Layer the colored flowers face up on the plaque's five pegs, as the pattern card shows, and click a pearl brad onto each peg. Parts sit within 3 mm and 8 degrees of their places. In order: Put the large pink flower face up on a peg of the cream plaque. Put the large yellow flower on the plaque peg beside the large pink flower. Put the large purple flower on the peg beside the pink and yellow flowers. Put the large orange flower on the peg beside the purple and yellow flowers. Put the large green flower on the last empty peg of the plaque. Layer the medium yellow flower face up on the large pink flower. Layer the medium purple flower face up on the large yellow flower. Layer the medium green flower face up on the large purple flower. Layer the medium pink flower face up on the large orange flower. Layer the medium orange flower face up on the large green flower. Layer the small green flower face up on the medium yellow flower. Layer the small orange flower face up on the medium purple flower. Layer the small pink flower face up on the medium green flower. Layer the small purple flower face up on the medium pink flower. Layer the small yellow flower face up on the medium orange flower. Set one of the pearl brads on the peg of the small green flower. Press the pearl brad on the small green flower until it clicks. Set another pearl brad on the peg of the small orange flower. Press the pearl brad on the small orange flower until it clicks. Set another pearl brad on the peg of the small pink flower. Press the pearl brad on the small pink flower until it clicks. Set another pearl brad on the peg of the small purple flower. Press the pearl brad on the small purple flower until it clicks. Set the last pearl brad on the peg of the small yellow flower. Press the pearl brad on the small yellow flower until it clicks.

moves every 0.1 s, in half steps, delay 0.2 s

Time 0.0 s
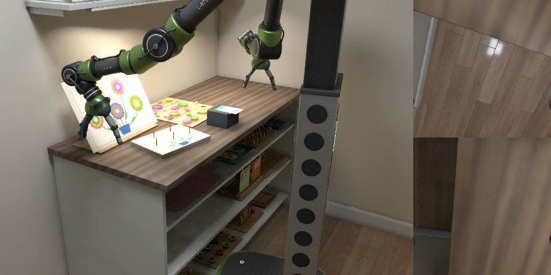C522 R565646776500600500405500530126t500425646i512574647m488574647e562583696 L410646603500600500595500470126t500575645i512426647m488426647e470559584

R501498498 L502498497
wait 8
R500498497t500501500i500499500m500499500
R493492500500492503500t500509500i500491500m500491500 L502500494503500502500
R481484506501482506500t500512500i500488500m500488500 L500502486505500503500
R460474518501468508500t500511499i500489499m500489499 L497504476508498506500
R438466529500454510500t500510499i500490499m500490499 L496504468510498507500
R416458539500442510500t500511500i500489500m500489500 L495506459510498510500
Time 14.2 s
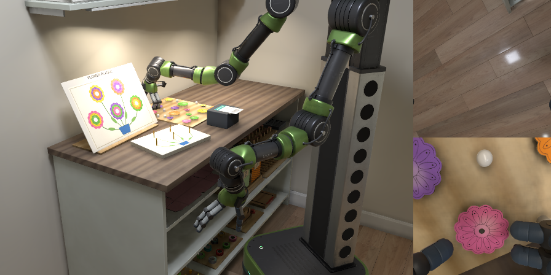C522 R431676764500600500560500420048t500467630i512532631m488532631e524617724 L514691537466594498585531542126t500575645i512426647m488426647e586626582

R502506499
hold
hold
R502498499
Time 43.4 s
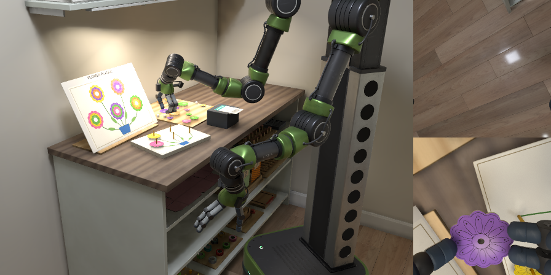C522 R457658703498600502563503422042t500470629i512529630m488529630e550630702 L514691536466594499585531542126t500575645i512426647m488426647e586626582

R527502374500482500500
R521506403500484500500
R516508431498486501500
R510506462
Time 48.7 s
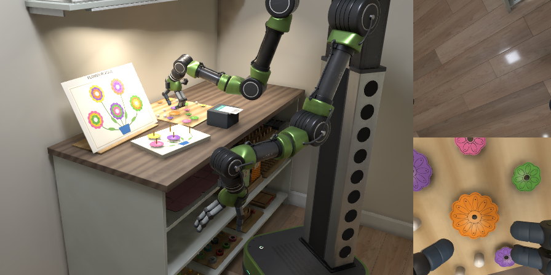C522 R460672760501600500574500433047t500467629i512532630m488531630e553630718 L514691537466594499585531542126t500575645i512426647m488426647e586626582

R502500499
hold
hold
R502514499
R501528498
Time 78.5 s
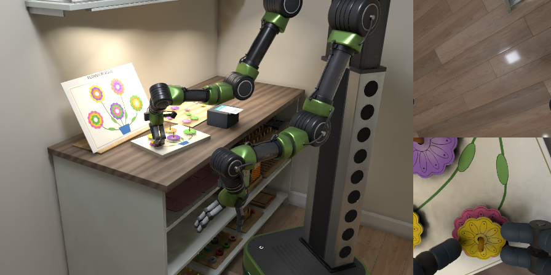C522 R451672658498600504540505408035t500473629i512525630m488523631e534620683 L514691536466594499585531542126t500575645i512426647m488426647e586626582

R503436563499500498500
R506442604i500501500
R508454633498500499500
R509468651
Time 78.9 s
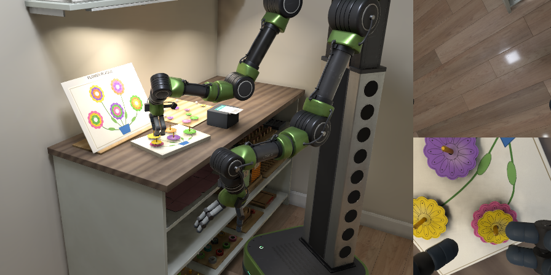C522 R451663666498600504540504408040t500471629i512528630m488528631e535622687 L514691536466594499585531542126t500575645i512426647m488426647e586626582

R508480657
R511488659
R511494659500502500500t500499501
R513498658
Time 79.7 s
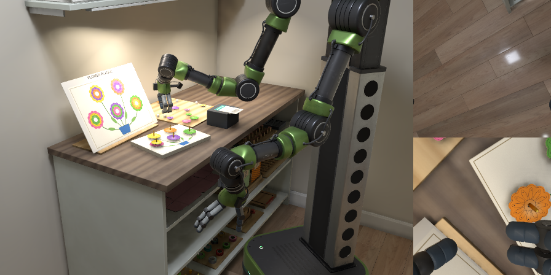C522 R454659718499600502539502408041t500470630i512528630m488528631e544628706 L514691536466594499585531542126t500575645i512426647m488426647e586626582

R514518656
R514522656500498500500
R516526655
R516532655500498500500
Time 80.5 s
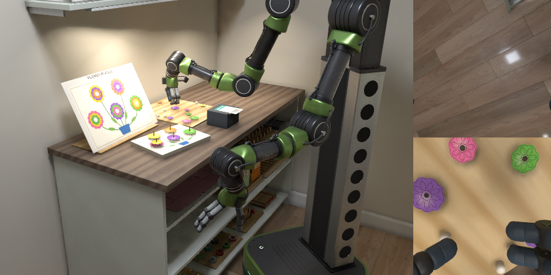C522 R458668769500600500541500409041t500470630i512528630m488528631e544627721 L514691537466594499585531542126t500575645i512426647m488426647e586626582

R508532560
R507520531
R504510513
R503502503
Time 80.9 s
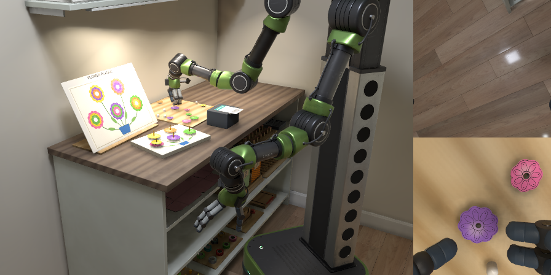C522 R459674782500600500542500409041t500470630i512528631m488528631e542626726 L514691537466594499585531542126t500575645i512426647m488426647e586626582

hold
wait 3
R503498497
hold
hold
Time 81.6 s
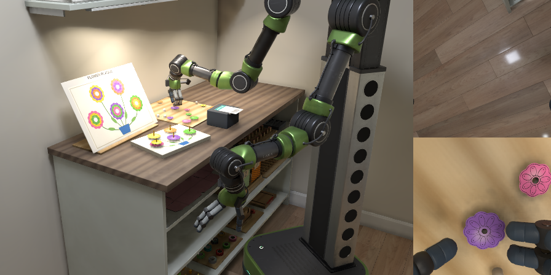C522 R459674782500600500542500409041t500470630i512528631m488528631e543626726 L514691537466594498585531542126t500575645i512426647m488426647e586626582

hold
R502512499
R503526497
R503530497
R504520499500498500500
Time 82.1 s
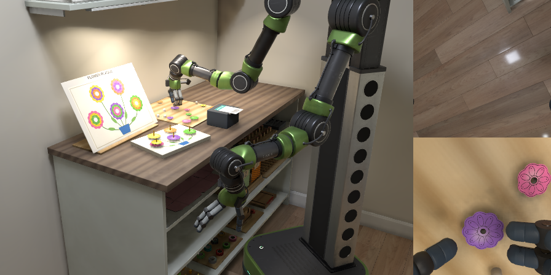C522 R459675782500600500542500409041t500470630i512528631m488528631e543626726 L514691537466594499585531542126t500575645i512426647m488426647e586626582

R502510499
hold
hold
hold
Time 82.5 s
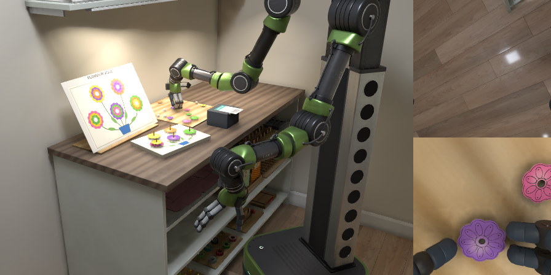C522 R459679782500600500542500409041t500470630i512528631m488528631e543626726 L514691537466594499585531542126t500575645i512426647m488426647e586626582

Rt500505500i500496500m500496500
Ri500495500m500495500
Rt500506500i500495500m500495500
Rt500506500i500495500m500495500
Rt500500499i500498500m500499500
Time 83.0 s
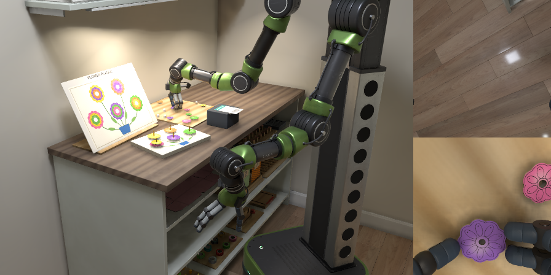C522 R459679782500600500543500410034t500474630i512525630m488525631e543626726 L514691537466594499585531542126t500575645i512426647m488426647e586626582

Rt500501499m500499500
Rt500503498i500499499m500499499
hold
Rt500504499i500498499m500497499
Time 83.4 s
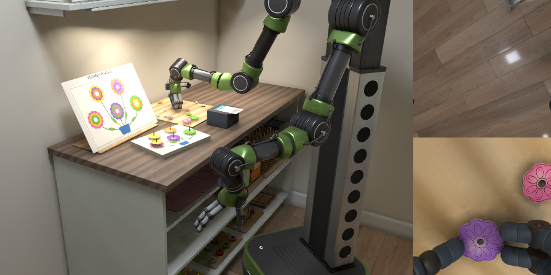C522 R459679782500600500543500410029t500476629i512522631m488523631e543626726 L514691537466594499585531542126t500575645i512426647m488426647e586626582

Ri500497499
Rt500503499
hold
hold
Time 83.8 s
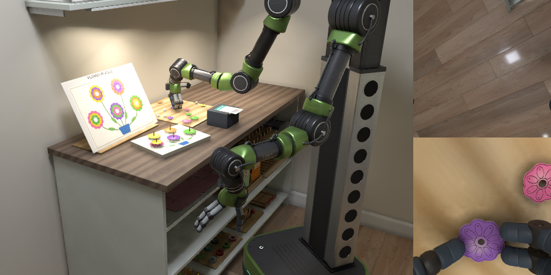C522 R459679782500600500543500409029t500477629i512523630m488523630e543626726 L514691537466594499585531542126t500575645i512426647m488426647e586626582

R503480495500498500500
R501460487501494502500
R498444457501488502500
R495440421502482501500
R490444382502478499500t500503499i500498499m500498499
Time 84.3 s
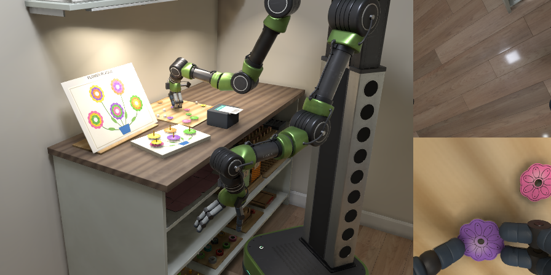C522 R459675781500600500544500410026t500479628i512521630m488521630e544627725 L514691537466594498585531542126t500575645i512426647m488426647e586626582

R489450364502480499500t500501501i500498501m500498501
R491464394500486500500t500500501i500500501m500500501
hold
Rt500500501i500500501m500499500
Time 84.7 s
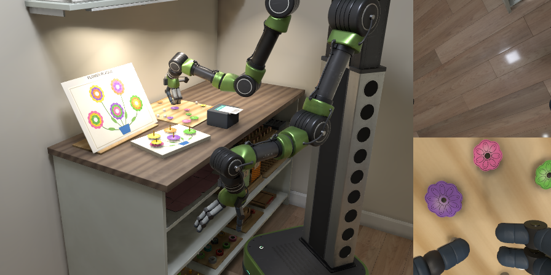C522 R457667762499600502554502416021t500481628i512519630m488519630e547629718 L514691536466594498585531542126t500575645i512426647m488426647e586626582

R501500498m500499500
Ri500499500
R502498501t500498500i500501500m500502500
R505508534t500490500i500509500m500510500
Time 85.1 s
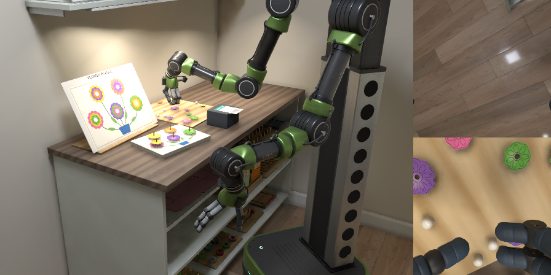C522 R457665758499600501556501417022t500480629i512519631m488519630e548629717 L514691537466594499585531542126t500575645i512426647m488426647e586626582

R510526580500502500500
R514542617498502501500
R513550629498502501500
R511540601
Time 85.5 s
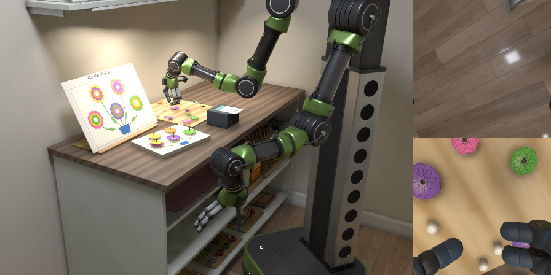C522 R458668765500600501555501417038t500472630i512526631m488527630e546628720 L514691536466594499585531542126t500575645i512426647m488426647e586626582

R508522558
hold
hold
hold
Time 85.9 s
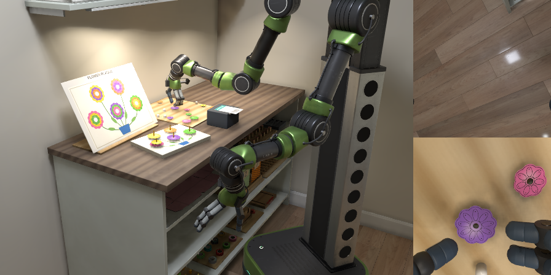C522 R459674780500600500555500416041t500471630i512528631m488528630e545627725 L514691537466594498585531542126t500575645i512426647m488426647e586626582

hold
R503508503
R504518505
R504524505499500498500
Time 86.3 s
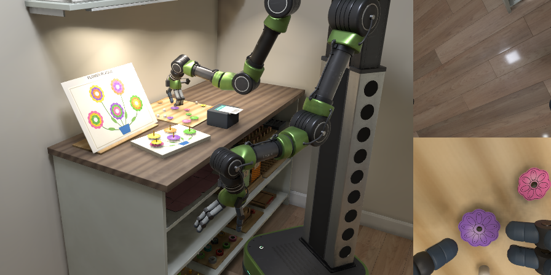C522 R459674780499600500555500416041t500471630i512528631m488528630e545627725 L514691536466594499585531542126t500575645i512426647m488426647e586626582

R503522503
R501516502
R502512499
R502506499
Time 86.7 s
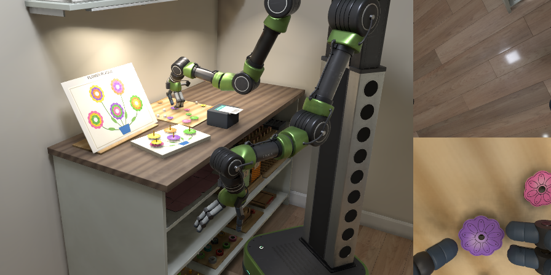C522 R459678781500600500555500416041t500471630i512528631m488528630e545627725 L514691537466594499585531542126t500575645i512426647m488426647e586626582

hold
hold
hold
Rt500505500i500495500m500495500
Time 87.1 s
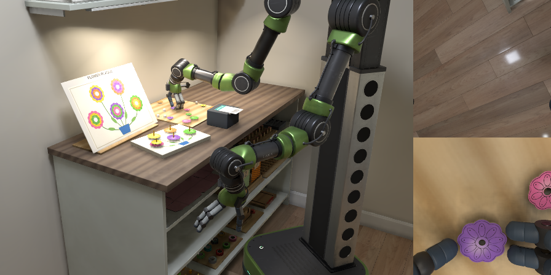C522 R459679781500600500555500416041t500471630i512528631m488528630e545627725 L514691537466594499585531542126t500575645i512426647m488426647e586626582

hold
Rt500505500i500495500m500495500
Rt500501500i500495500m500500501
Rt500501499i500499499m500499499
Rt500503499i500498499m500498499
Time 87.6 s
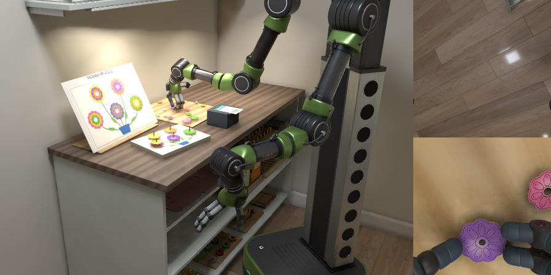C522 R459679781500600500555500416032t500475630i512523631m488525631e545627725 L514691537466594499585531542126t500575645i512426647m488426647e586626582

hold
Rt500503499i500498499m500497499
Rt500503499
hold
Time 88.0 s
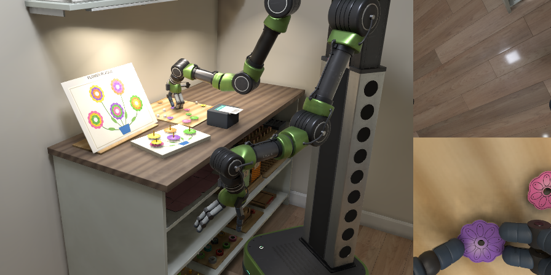C522 R459679781500600500555500416030t500476629i512522630m488524630e545627725 L514691537466594499585531542126t500575645i512426647m488426647e586626582

hold
R501480496
R501462487501496502500
R498444457501490502500
R495440422501482502500
R493442384501480502500
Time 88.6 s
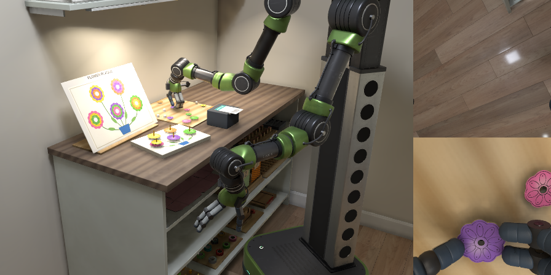C522 R459676780500600500555500417030t500477629i512522630m488524630e545627724 L514691537466594498585531542126t500575645i512426647m488426647e586626582

R488446360502480501500
R484454347502482499500
R481460343500484500500
R481468341500486500500
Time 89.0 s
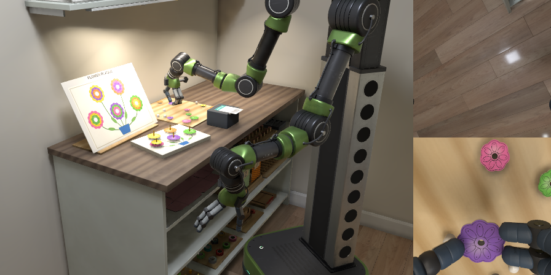C522 R457666761499600501564502423030t500477629i512522630m488524630e549629717 L514691537466594498585531542126t500575645i512426647m488426647e586626582

R478472340498488501500
R478476340500490500500
R476478340498490501500
R476480340500492500500
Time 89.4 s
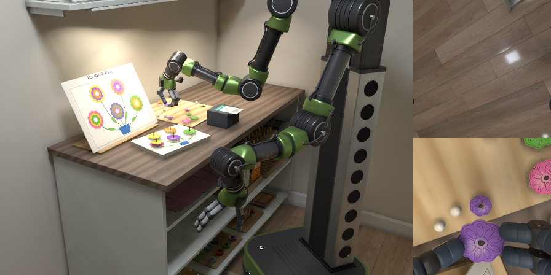C522 R454661735499600502570502429030t500477629i512522630m488524630e549630711 L514691536466594498585531542126t500575645i512426647m488426647e586626582

R474484339499492502500
R474488339501494502500
R473492342501494502500
R474496354
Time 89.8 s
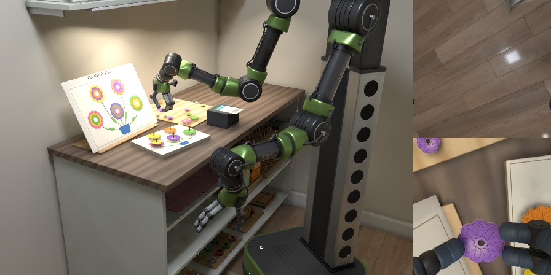C522 R449658708498600502573503432030t500477629i512522630m488524630e545628704 L514691536466594498585531542126t500575645i512426647m488426647e586626582

R477502372498496501500
R483510401
R489514430498498501500
R494510462
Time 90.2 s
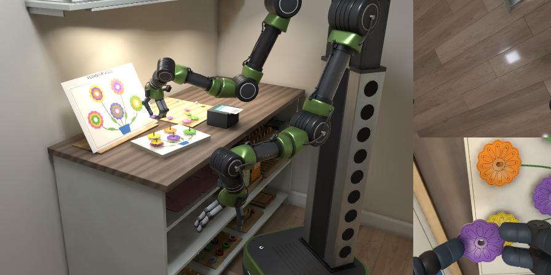C522 R445658684497600503575504434030t500477629i512522630m488524630e539625696 L514691536466594499585531542126t500575645i512426647m488426647e586626582

hold
hold
hold
R502500501
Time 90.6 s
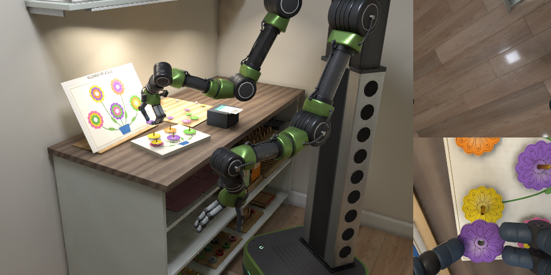C522 R444660677497600502576504435030t500477629i512522630m488524630e537624694 L514691536466594499585531542126t500575645i512426647m488426647e587626582

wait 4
R501500504
hold
hold
hold
R508512506
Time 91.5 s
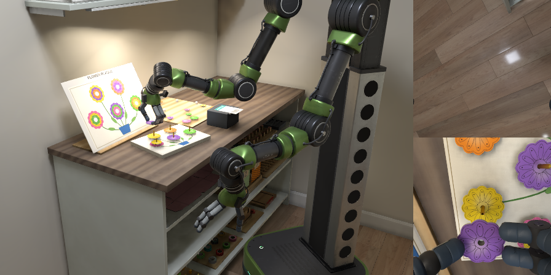C522 R444660677497600502576503435030t500477629i512522630m488524630e538624694 L514691536466594499585531542126t500575645i512426647m488426647e586626582

R513524511502500499500
R516530514
R513526511
R508522508
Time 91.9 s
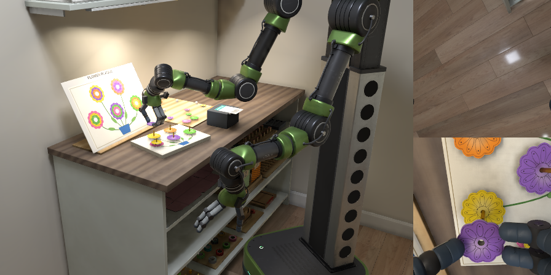C522 R445663679498600503576504435030t500477629i512522630m488524630e539625695 L514691536466594499585531542126t500575645i512426647m488426647e586626582

R505520503
R502518501
R502518501
R502522501
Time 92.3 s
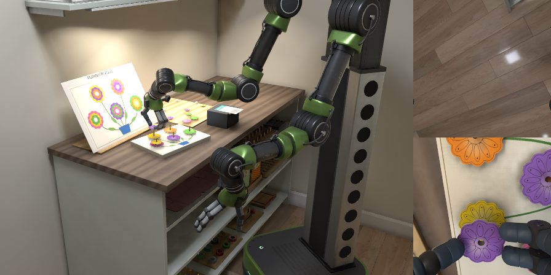C522 R446667679498600503576504435030t500477629i512522630m488524630e541626695 L514691536466594499585531542126t500575645i512426647m488426647e586626582

R502530501
R501532502
R500528500
hold
